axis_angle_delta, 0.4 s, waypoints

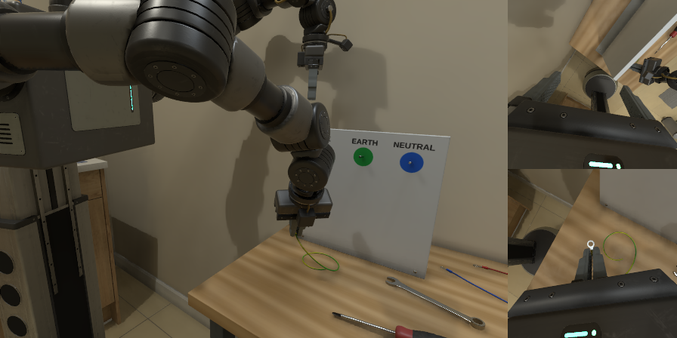R 562 48 91, -13 49 -86, 95 30 3, 5. L 577 259 404, 0 0 -100, 0 -100 0, 110. Base. Camera 588 -547 375, -21 95 -23, 98 21 2

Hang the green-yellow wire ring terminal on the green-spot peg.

right position: 4.7 0.3 4.3; rotation: 0.90 -0.02 -0.44 25.8; gripper: 0.0
left position: 0.0 -0.1 0.0
base: 0.0 0.0 0.0
